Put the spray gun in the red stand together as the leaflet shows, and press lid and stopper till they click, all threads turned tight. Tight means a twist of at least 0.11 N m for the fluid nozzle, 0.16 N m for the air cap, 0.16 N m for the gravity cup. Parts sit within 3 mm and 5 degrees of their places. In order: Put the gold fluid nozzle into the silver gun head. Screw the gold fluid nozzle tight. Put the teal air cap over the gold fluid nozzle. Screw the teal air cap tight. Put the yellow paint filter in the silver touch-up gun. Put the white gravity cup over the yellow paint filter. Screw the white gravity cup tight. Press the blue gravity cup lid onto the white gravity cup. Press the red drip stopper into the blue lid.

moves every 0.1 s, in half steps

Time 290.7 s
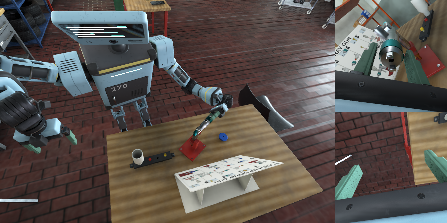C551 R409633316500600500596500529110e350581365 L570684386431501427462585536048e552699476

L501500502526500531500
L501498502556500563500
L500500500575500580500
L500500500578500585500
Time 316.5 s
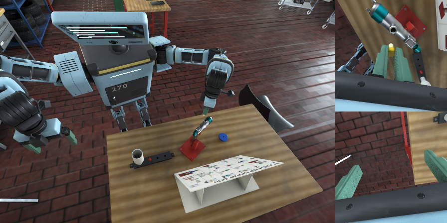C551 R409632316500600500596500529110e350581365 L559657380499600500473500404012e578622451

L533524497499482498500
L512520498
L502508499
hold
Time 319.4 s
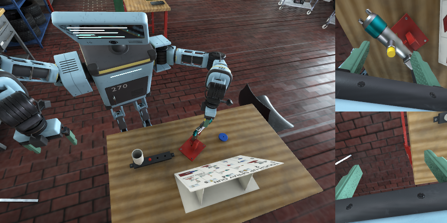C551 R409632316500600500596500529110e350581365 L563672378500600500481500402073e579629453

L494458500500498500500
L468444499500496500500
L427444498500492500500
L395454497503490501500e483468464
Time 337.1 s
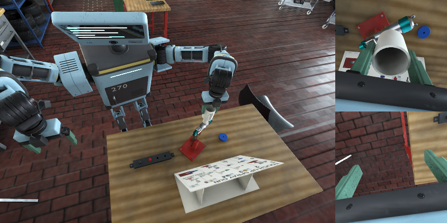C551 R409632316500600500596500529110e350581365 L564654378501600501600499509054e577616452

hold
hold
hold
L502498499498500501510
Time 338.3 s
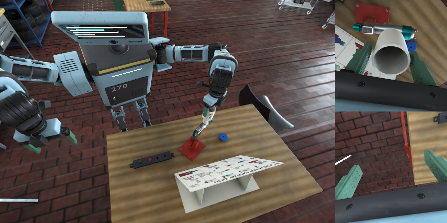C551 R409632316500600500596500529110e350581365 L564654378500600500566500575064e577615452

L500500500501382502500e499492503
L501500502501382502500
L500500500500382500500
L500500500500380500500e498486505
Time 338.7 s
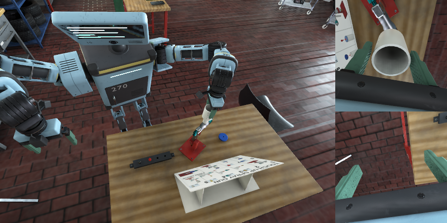C551 R409632316500600500596500529110e350581365 L564654378500600500483500598064e577614453

L500500500500380500500
L500498500500382500500
L500500500500382500500
L500500500498382501500e498486505
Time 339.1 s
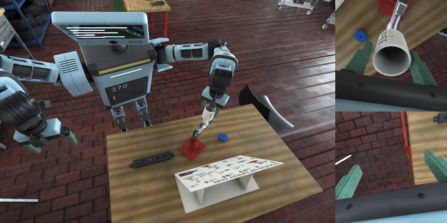C551 R409633316500600500596500529110e350581365 L564654378500600500412500548064e576611453

L500500500498380501500
L500498500501382502500
L498500501501382502500
L500500500500382500500
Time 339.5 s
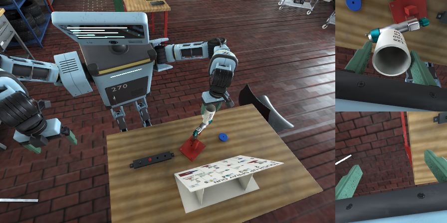C551 R409633316500600500596500529110e350581365 L564654378500600500407500462064e576609454

L500500500500380500500e496486501
L500500500501380502500
L500500500501382502500
L500502500500408500500
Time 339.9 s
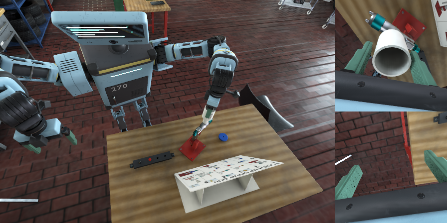C551 R409633316500600500596500529110e350581365 L564654378500600500470500405064e575607454

L500500500500456500500
L500500500500490500500
hold
hold
L500500500500500500460
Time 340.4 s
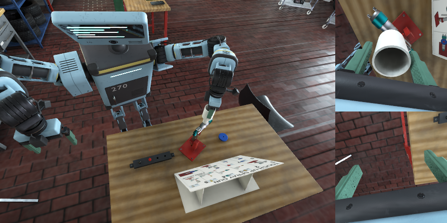C551 R409632316500600500596500529110e350581365 L564654378500600500480500402064e575607454

L500500500500500500460
L500500500500500500460
L500500500500500500490
L500500500500526500490e500496500
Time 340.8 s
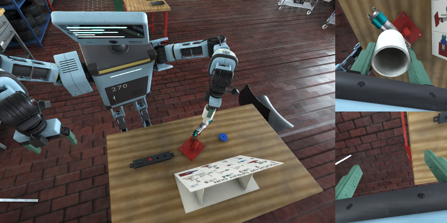C551 R409632316500600500596500529110e350581365 L564654378500600500480500402054e575607454

L500500500500574500490
L500500500500608500500
L501500502499618498500e504510499
L501500502499618498500
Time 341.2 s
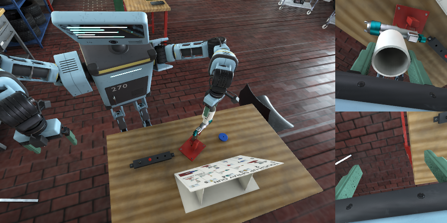C551 R409633316500600500596500529110e350581365 L564654378499600500422500438054e575608454

L501500502499618498500
L501500502499618498500e503508501
L501500502499618498500
L501500502497618499500
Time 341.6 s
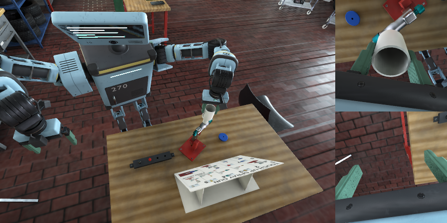C551 R409632316500600500596500529110e350581365 L564654378499600501402499521054e576610453

L503498501497620499500e503508503
L503498501497618499500
L503498501497618499500
L503498501497620499500e503508501
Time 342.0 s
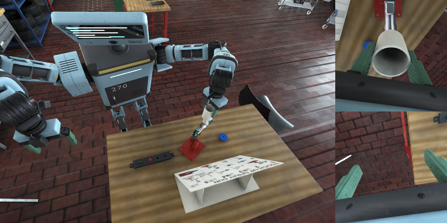C551 R409633316500600500596500529110e350581365 L563654378500600501456499590054e576613452

L503498501497618499500
L502498499497618499500
L502498499497618499500e503508501
L502498499496620501500
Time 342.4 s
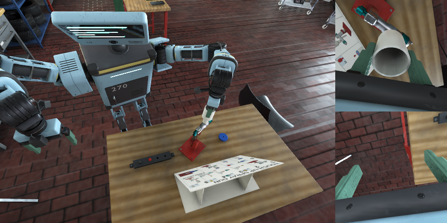C551 R409633316500600500596500529110e350581365 L563654378500600501542499591054e577614452

L502498499496618501500e502502506
L502498499496618501500
L502498499498618501500
L502498499498594501500
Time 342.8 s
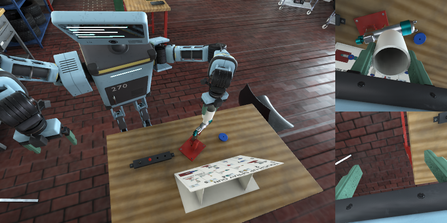C551 R409633316500600500596500529110e350581365 L564654378501600501597499524054e577616452

L501498497498546501500
hold
hold
hold
L502498499498500501510
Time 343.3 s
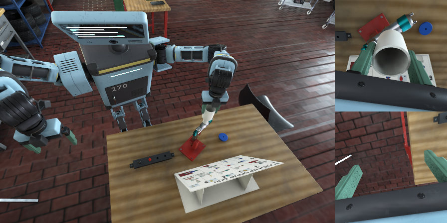C551 R409632316500600500596500529110e350581365 L564654378501600501600499504054e577616451

hold
hold
hold
L498502501499474503500
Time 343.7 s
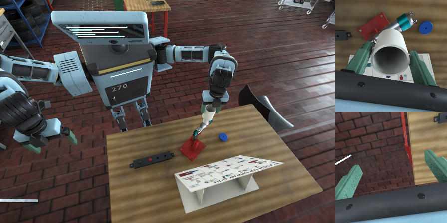C551 R409633316500600500596500529110e350581365 L564654378500600500600500504064e577616452

L498500501501430502500
L500500500500400500500e499490503
L499500498500390500500
L500500500500390500500
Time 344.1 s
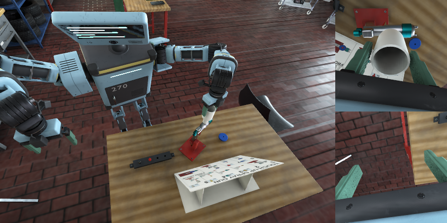C551 R409633316500600500596500529110e350581365 L564654378500600500583500555064e577615452

L500498500501390502500e498492501
L500500500501390502500
L500500500500388500500
L500502500500390500500e498486507
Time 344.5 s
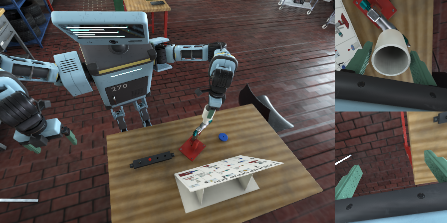C551 R409633316500600500596500529110e350581365 L564654378500600501505499600064e577614452

L500498500500390500500
L500498500500390500500
L500500500500390500500
L500500500500390500500
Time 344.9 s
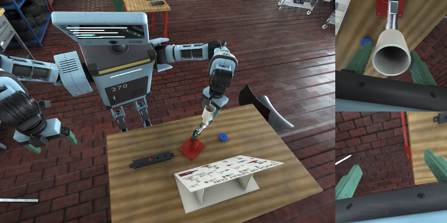C551 R409632316500600500596500529110e350581365 L564654378500600501437500578064e576612453

L500500500498390501500e499492503
L500500500498390501500
L500500500501390502500e496486501
L500500500501390502500
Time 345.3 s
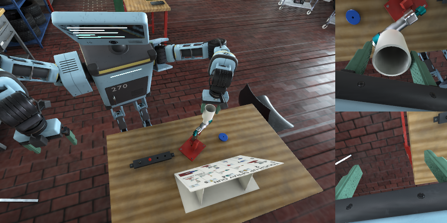C551 R409632316500600500596500529110e350581365 L564654378500600500400500496064e576610453

L500500500500390500500
L500502500500390500500
L500500500500390500500
L498498501500414500500e496486501
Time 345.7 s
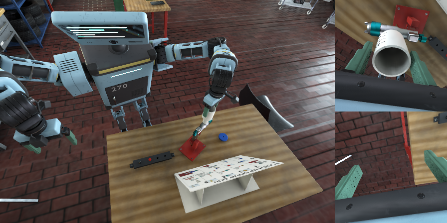C551 R409633316500600500596500529110e350581365 L564654378500600500435500424064e575608454

L498500501500458500500
hold
hold
hold
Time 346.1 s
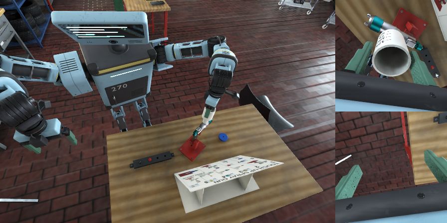C551 R409633316500600500596500529110e350580365 L564654378500600500451500413064e575607454

L502498499500500500486
hold
L500500500
hold
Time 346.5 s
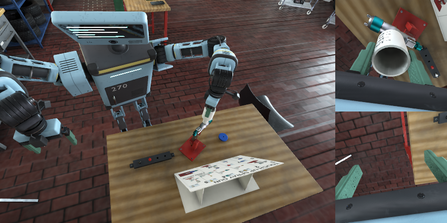C551 R409633316500600500596500529110e350580365 L564654378500600500451500413055e575607454

L500500500500526500500
L500500500500570500500
L501500502500602500500
L501500502500612500500e503506501
